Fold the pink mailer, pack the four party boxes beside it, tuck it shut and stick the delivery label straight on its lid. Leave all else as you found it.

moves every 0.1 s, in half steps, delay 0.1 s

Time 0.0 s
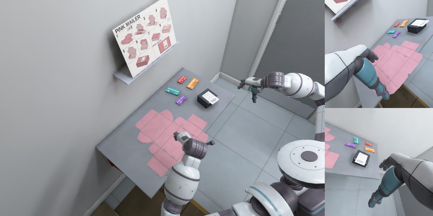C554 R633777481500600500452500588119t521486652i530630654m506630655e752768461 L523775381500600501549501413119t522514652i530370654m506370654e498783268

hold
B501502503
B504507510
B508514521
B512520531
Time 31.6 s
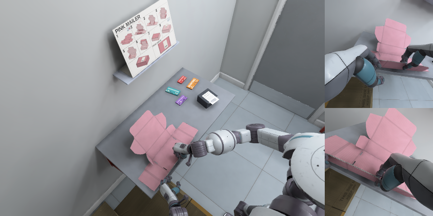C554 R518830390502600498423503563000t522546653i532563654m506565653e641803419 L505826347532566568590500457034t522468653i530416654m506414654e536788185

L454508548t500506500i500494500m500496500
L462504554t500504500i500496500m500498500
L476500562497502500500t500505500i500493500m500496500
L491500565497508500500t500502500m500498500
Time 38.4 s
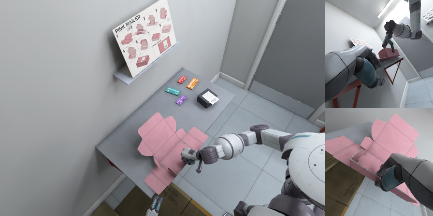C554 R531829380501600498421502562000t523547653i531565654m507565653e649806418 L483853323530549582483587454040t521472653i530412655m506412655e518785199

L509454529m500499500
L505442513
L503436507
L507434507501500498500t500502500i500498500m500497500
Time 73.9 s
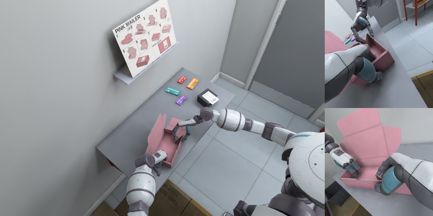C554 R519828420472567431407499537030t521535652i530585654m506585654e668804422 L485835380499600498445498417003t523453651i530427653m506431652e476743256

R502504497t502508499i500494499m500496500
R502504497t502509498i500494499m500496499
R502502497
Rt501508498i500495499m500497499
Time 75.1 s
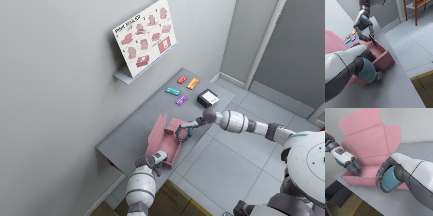C554 R523828417469567433409500542005t521549650i530574653m506574652e674804420 L486835379499600499445498416003t523452651i530427653m506430653e476742255

R539502454500516500500t502513496i500488497m501495499 L518504481
R542504454498516499500t502515495i500488496m501495499 L518504481499502502500
R540504453498516499500t502513496i500489497 L520504482497502500500
R539506454500516500500t501510497i500492498m500497499 L520504482
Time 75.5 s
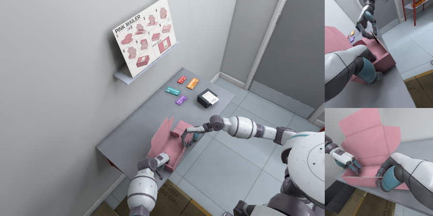C554 R531827408461567437415500553003t521549651i530573653m506572653e686806414 L489835374498600498444498417004t522453651i530428653m506429653e476742251

R537506455500514500500t501507498i500495498m500498499 L519504484498502499500t503476491i499515495m500507497e500492490
R534504455500514500500t501504499i500497499m500499500 L519504484500502500500
R529504462498512499500t501502500i500499500m499500500 L516504487
R523504470498510499500t500501500i500499500 L512506489
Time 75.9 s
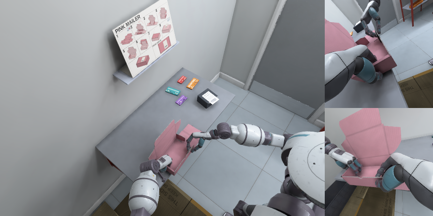C554 R538827399454567442422499562005t521547651i530573654m506572653e696810404 L493835371498600498443498418004t521453652i529430653m506429653e476740248

R513496485t500501500i500499500m500500499 L506514495t506475490i500513495m501508496
R503488495m501499500 L503522500
R502482501t500501499i500500499m501500500 L500522500
R502476504i500499499m500499500 L501522498t504475490i500514494m500507497
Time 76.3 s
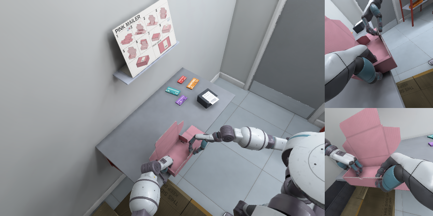C554 R540825396452567444424500565006t521547652i530574654m506572653e699812398 L494835370498600499443498418004t520454652i529431653m506428653e476740247

R507468507m500500499 L501522498497500500500
R511464512500498500500t500499500i500502500m500501499
R518462520509496501500t500495500i500505500m500505499
R528464527519492504500t500495501i500503501m500503501
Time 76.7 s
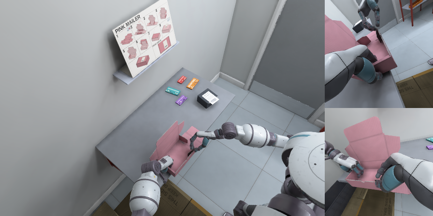C554 R543818398452568444423499564007t521547651i530574653m506574653e700809401 L494835370498600498443497418004t520453652i530431653m506428653e476740247

R539482535535486505500t500492501i500506501m500506501
R546496542546482508500t500493501m500503501
R549504544550482508500t500491501i500508500m500506500
R551506543552482510500t500496501i500503501m500502501
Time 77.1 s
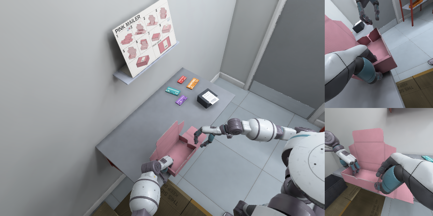C554 R552815407454580460417479552022t521538652i530581654m506580654e710799410 L494835370498600498443497418004t520454652i530431653m506428653e476740247

R549508542553480508500t500494501i500505501m500504501
R551510543550480508500
R554518548548478512500t501494500i500505500m500506500
R556526546543474515500
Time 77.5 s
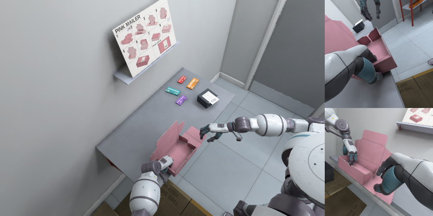C554 R564816417453587486414457527033t521532653i530586655m506584655e724782416 L494835370498600498443497418004t520454652i530431653m506428653e476740247

R549532542529472518500i499501500
R541538536516474519500t500499500
R535538537512476518500t500499500
R533538533506476516500e470414557
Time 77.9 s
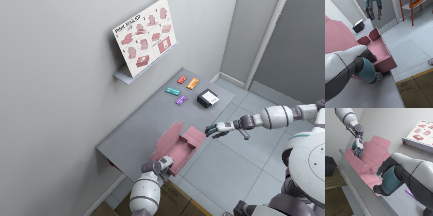C554 R574823425443582494418443499040t522528653i529588655m506588655e731754429 L494835370498600498443497418004t520454652i530431653m506428653e476740247

R531538529500476514500e474460533
R530540523495476514500
R527540521495476514500
R531546529495468518500
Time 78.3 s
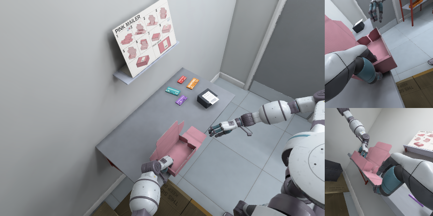C554 R581830430435574484427433485040t522528653i529588655m506588655e726744438 L494835370498600498443497418004t520454652i530431653m506428653e476740247

R541564539494460523500
R534554531495468518500
R512528514
R496506502500496500500
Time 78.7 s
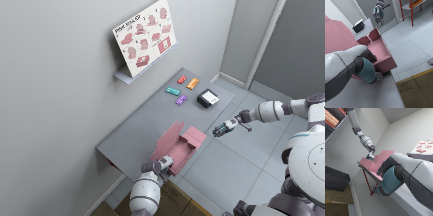C554 R589840436431564467443423472040t522528653i529588655m506588655e720754438 L494835370498600498443497418004t520454652i530431653m506429653e476740247

hold
hold
hold
hold
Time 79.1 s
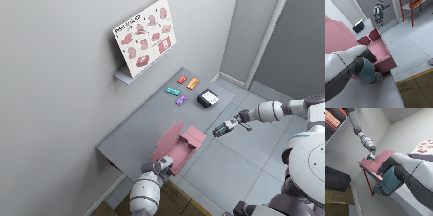C554 R589840435431564467443423471040t522528653i529588655m506588655e720755438 L494835370498600498443497418004t520454652i530431653m506429653e476740247

hold
hold
R496502502
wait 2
R480542511493492510500
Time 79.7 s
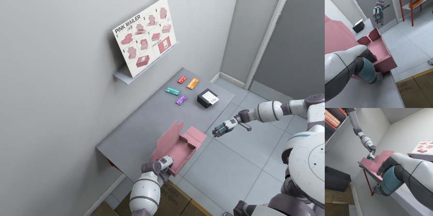C554 R588840436431564467442423471040t522528653i529588655m506588655e719755438 L494835370498600498443497418004t520454652i530431653m506429653e476740247

R460578516488484521500
R443576501488486521500
R435542491490494518500
R441506480492502511500
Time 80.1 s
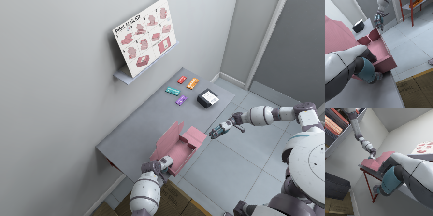C554 R581851437427554457454416472040t522528653i529588655m506588655e707774435 L494835370498600498443497418004t520454652i530431653m506429653e476740247

R454480478495504507500
R467458477
R477446481m500510503
R479440481m500513504
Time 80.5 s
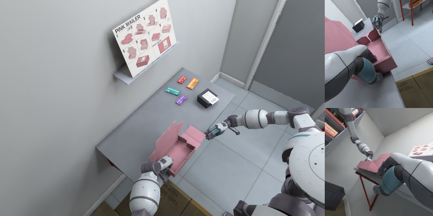C554 R573847435423546456460411477036t522528653i529588655m506579651e703779433 L494835370497600498444497418004t520456652i530433652m506431652e476740247

R482438480t500499500i500501500m500512504
R479436481t500498500i500502499m500509502
R475438480502496497500
R463442484505488493500t500497500i500503500m500506500
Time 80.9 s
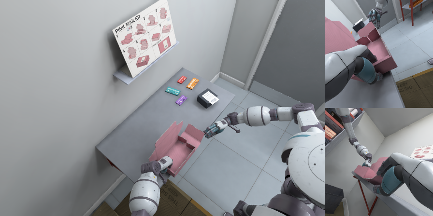C554 R570835431423547456460412477043t521527653i529589655m506592655e707772436 L494835369498600498444497417004t520456652i530433652m506431652e476740247

R450448487507478490500m500503500
R438456491508474489500t500496500i500504500m499504499
R434464493509472487500t500498500i500502500
R433476495509474487500t500496500i500504500m499504499
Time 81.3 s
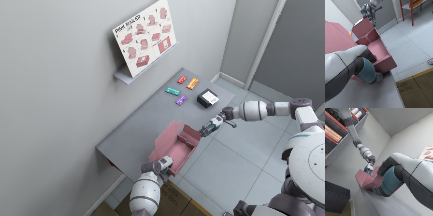C554 R560822427433553449458415467050t521524653i529592655m506597655e701767442 L494835370498600498444497417004t520455652i530432652m506431652e476740247

R432482496510478490500m501500500
R431486493509480491500t500495500i501507500m501500500
R436488494509482491500i501506500
R459494496506488495500i500506500m500499500
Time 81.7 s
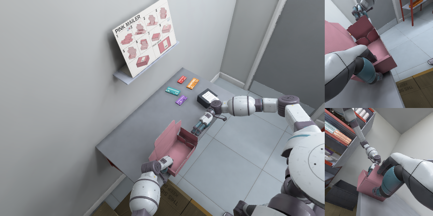C554 R546817425447562442459421454057t521520653i530596654m506599655e683768447 L494835370498600498444497417004t520455652i530432652m506431652e476740247

R486498500
hold
Ri500501500
hold
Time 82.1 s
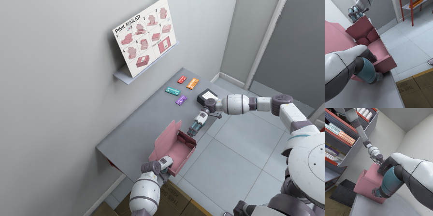C554 R541817425452564441460423450061t521518653i530600654m506598655e677768449 L494835370498600498444497418004t520455652i530432652m506431652e476740247

Ri500500501
R487504498495502504500t500499500m500501500
R468510490485504511500
R452516481479504517500i500501500
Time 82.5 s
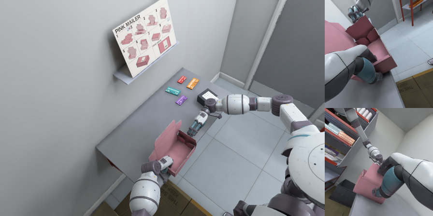C554 R541816425450563440460422451061t521518653i530600655m506598655e676769448 L494835370498600498444497418004t520455652i530432652m506431652e476740247

R448518476477504518500t500499500i500501499m500501500
R452514474490504508500t501500500i500500499m499500500
R461512468514502488500m500499500
R469508471531502473500t500501500
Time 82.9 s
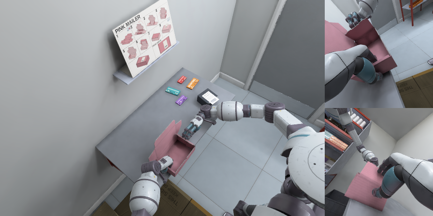C554 R530819419443549434468413463063t521517653i530600654m506599655e668780443 L494835370498600498444497418004t520455652i530432652m506431652e476740247

R478512475540502464500t500505500i500498500m500499500
R484516481542500464500t500510500i500494500m500498500
R488516486540500467500t501506500i500496500m500499500
R490516490535500471500
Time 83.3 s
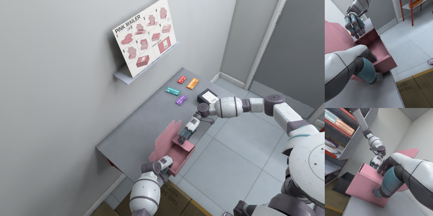C554 R526822415458576451450435443058t521520653i530598654m506598654e665766451 L494835370498600498444497418004t520455652i530432652m506431652e476740247

R491516491530500475500e465432529
R492514494526500477500t500505500i500498500m500497500
R495512497523500477500
R498512499521500481500i500498500m500497500
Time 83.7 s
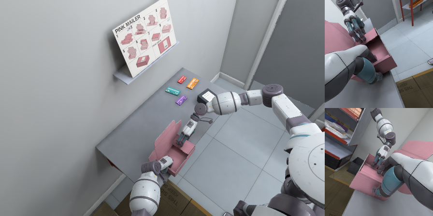C554 R526825414472591469440458432054t521522653i530595654m506597654e658752457 L494835370498600498444497417004t520455652i530432652m506431652e476740247

R499512502519500484500t500504500i500497500m500497500
R499512502518500485500t501504500m500497500
R499512504514500488500
R499512504510500490500t500502499
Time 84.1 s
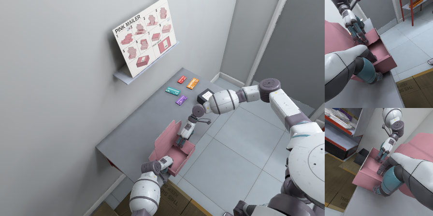C554 R526828415486598485435479427046t521527653i530592654m506594654e652743459 L494835370498600498444497418004t520455652i530432652m506431652e476740247

R501512506507500493500
R503510507506500495500
R504510508
R505508506497500500500t500502500i500497500m500496500
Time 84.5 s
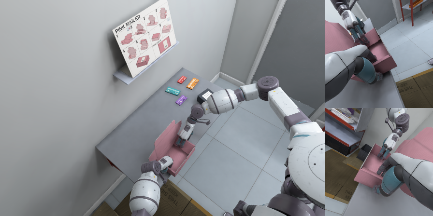C554 R527829416491599491434487426044t522529652i530591654m506593654e649740460 L494835370498600498444497418004t520455652i530432652m506431652e476740247

R509508509494500505500
R508506510494500505500
R504504508t500502500i500497499m500496499
Rt500502500i500496499
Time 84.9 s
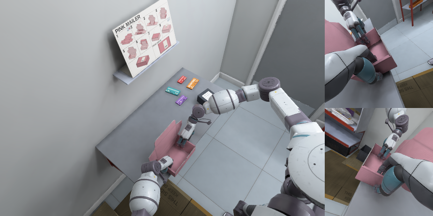C554 R528830417489599488435483426041t522530652i530591655m506592655e652742460 L494835370498600498443497418004t520455652i530432652m506430652e476740247

Rm500496499
Ri500497500
Rt500501500
Ri500497500m500497500
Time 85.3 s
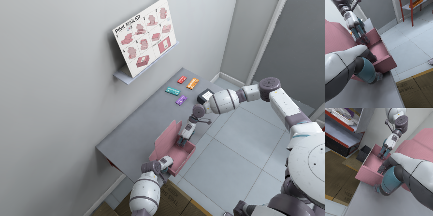C554 R528830417489599488435483426038t522532652i530589654m506591654e652742460 L494835370498600498443497418004t520455652i530432652m506430652e476740247

Rt500501500m500496500
Rt500501500i500497500
Rt500502500i500497500m500496499
Ri500496500
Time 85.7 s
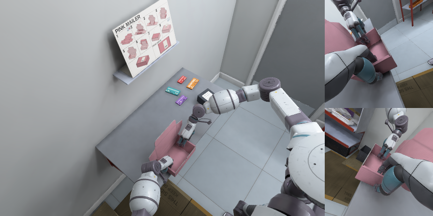C554 R528830417489599488435483426036t522533652i530588654m506589655e652742460 L494835370498600498443497418004t520455652i530432652m506430652e476740247

Rt500502500i500496499m500496499
Rt500502500i500496499m500496499
Rt500503499i500495499m500495499
Rt500504499i500495499
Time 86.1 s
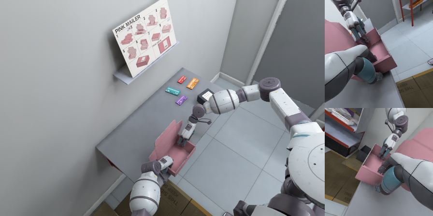C554 R528831417489599488435483426032t522535652i530586654m506588654e652742460 L494835370498600498443497418004t520455652i530432652m506430652e476740247

Rt500504499i500495499m500495499
Rt500504499i500495499
Rt500504499i500494499m500496499
Rt500505499m500496499
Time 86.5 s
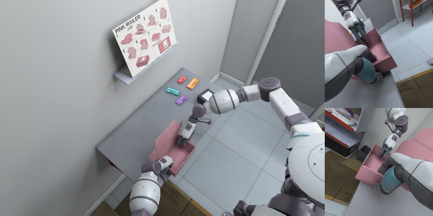C554 R528831417489599488435483426025t522539651i530584654m505585654e652742460 L494835370498600498443497418004t520455652i530432652m506430652e476740247

Rt500506499i500494499m500496499
R499500504491500506500t500507499i500494499m501495499
R501500506481500516500t500507499i500493499
R504500508474500523500t500509497m500495499
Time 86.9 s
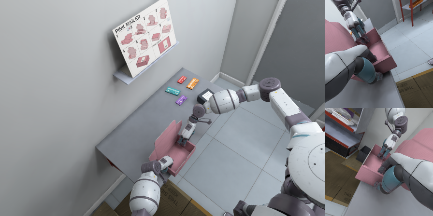C554 R528830417487598485435481426020t522541651i530580654m506582654e653744459 L494835370498600498443497418004t520455652i530432652m506430652e476740247

R504498508470500525500t501511497i499493498m500495499
R501500506477500518500t501512497i499492498m500495499
R496502502494500505500t501512497
R492500497512500489500t501513496i500490497m500494498
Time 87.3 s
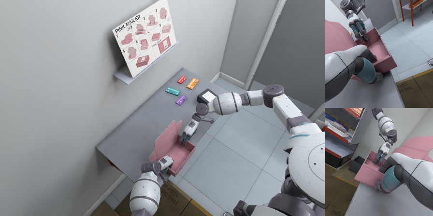C554 R529830418473591469440458432017t522543651i530579654m506581654e661755456 L494835370498600498443497418004t520455652i530432652m506430652e476740247

R491500491527500475500t502515496i500489497m500493498
R490500490536500469500t502516495m500493498
R490502490540500467500t502519494i500490497
R491506491540500464500t502522493i500490497m500495499
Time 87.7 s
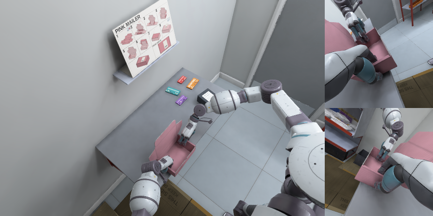C554 R528830417486598484436479426016t522541652i530576653m506578653e654744459 L494835370498600498443497418004t520455652i530432652m506430652e476740247

R491512491540500464500t502523492m500495499
R491516491541500463500t503525491
R493518493542500464500
R495520497537502468500t503529489m500493498
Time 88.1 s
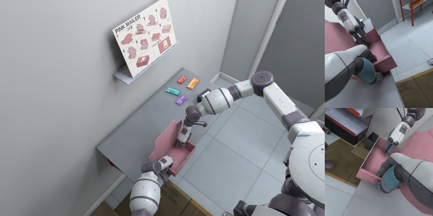C554 R527830416510599512435516426017t522538653i530574652m506578654e635728460 L494835370498600498443497418004t520455652i530432652m506430652e476740247

R499520502526502477500e428470481
R504518508509500491500
R508514513487500508500
R510512514473502520500i499487496m501489497
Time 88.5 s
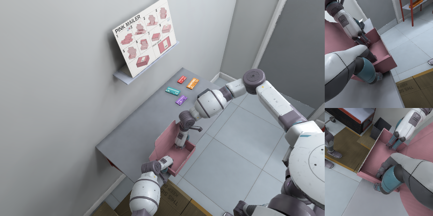C554 R527830415521594525438533429021t522536653i530574653m505580654e624723458 L494835370498600498443497418004t520455652i530432652m506430652e476740247

R510510514466502528500
R506510512472500522500
R501510506488500511500
Rt503522492i500487495
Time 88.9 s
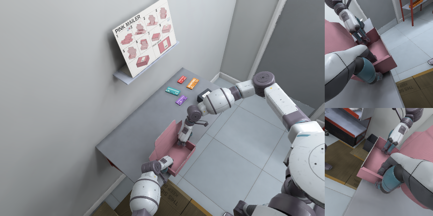C554 R529831417503600504434505425009t521544651i529573653m506575653e641732461 L494835370498600498444497418004t520455652i530432652m506430652e476740247

Rm500496499
hold
R495506497491500506500
R498504499480500515500
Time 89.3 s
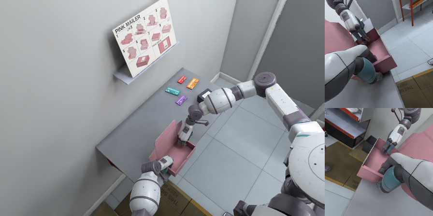C554 R529831418502600503434504425005t522546651i529570652m506572652e643733461 L494835370498600498443497418004t520455652i530432652m506430652e476740247

R500504503471500524500
R500502503469500527500
R500502503468500529500
R500502503466500528500i500489496
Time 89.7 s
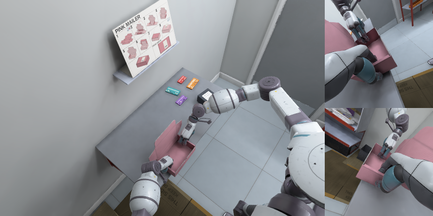C554 R529830418488598486435481426005t521547651i529570652m506573653e653743460 L494835370498600498444497418004t520455652i530432652m506430652e476740247

R502502501466500528500t503519493
R500502503468500529500i500487495m500495497
R497504500479500519500
R493502495499500502500
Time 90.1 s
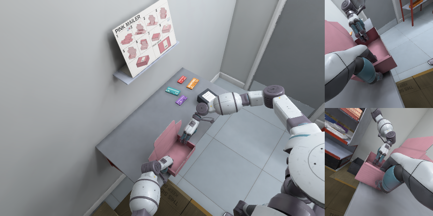C554 R529830418469588465442453433005t521548650i530573653m506575654e663757455 L494835370498600498444497418004t520455652i530432652m506430652e476740247

R490496490516500484500
R490498486528500473500
R489502485536500469500e449434520
R489502485539500466500e437436517
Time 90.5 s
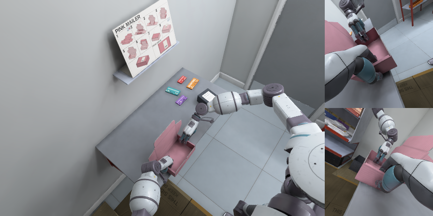C554 R529830418477594474438466430005t521547650i530571653m506574653e659750457 L494835370498600498444497418004t520455652i530432652m506430652e476740247

R489506485540500464500e420430513
R488506486541500465500i500490496m500496499
R488508486541500465500
R489512485541500463500t503522492m500498500
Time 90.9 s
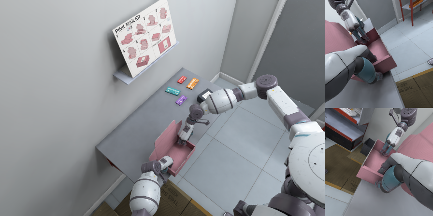C554 R528830417502600503434503425005t521545651i530569652m506572652e644736460 L494835370498600498443497418004t520455652i530432652m506430652e476740247

R489514488539500466500
R491516491531500473500
R496514495512498489500i499493498
R502510501485498511500m501497499
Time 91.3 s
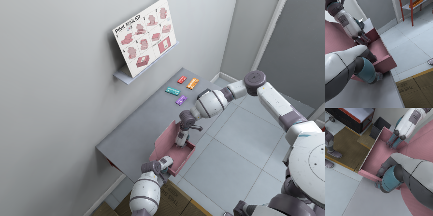C554 R528831417524593528438537431007t521542652i530567651m506572652e624726458 L494835370498600498443497418004t520455652i530432652m506430652e476740247

R504506505467500526500
R507506507461500531500
R504506508468500529500i500493497m500498499e577542508
R500508503482500515500i500492496
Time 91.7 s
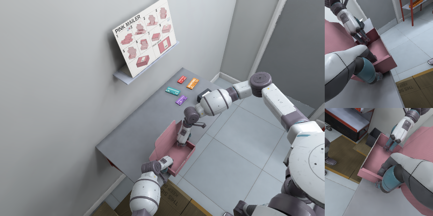C554 R528831417509599510435514426005t521544652i529568652m506571652e638733460 L494835370498600498444497417004t520455652i530432652m506430652e476740247

R496508499495500504500t504522492i500490496m500496498
R495508497t504523492i500487495m500493498
hold
R485508497 L487518501498502499500
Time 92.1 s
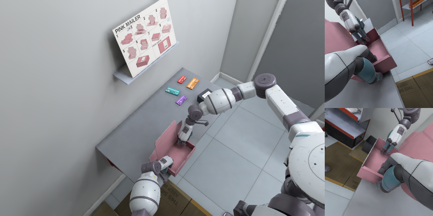C554 R528831417502600503434504425004t521545652i529569652m506571653e643735460 L494835370498600498444497418004t520455652i530432652m506430652e476740247

R465506495500504500500 L459514503500506500500
R446504494500508500500 L432510503500508500500
R437502492498510499500 L421506505500508500500
R447502495500508500500 L435504506500506500500
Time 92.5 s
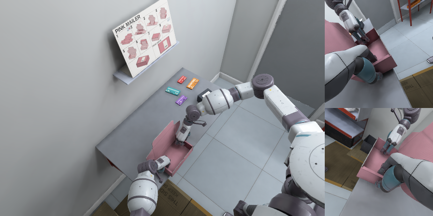C554 R523830417502600503432504427004t521545652i529569652m506571653e638736460 L488835370498600498441497420004t521455652i530431652m506430652e476741248

R475502497500504500500 L469504503
R497502498
hold
hold
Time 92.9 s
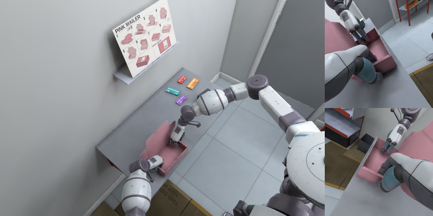C554 R516830416503600503429504429004t521546652i529569652m506571653e633736458 L479835371498600498439497421004t521455652i530431653m506430653e476742250

B501499500
B504494500
Ri500487494m500493496 B508487499
B511481498
